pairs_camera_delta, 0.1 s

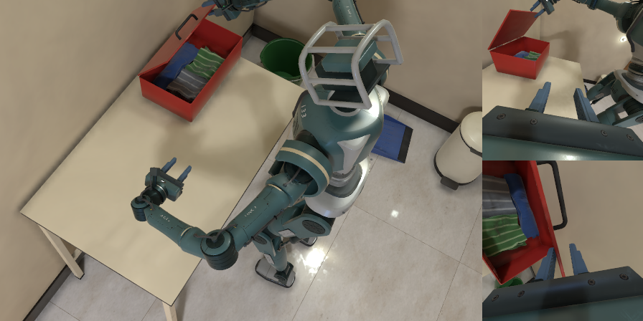R -117 -547 1929, -69 -2 73, -54 -65 -54, 27. L -192 17 1707, 45 -59 67, 87 47 -17, 45. Base. Camera 1758, 7 -47 -88

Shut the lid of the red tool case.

R: position x=+12 y=+11 z=+6 grip=-1 | L: position x=+0 y=+0 z=+0 | base forward=+0 left=+0 turn_left=+0.0
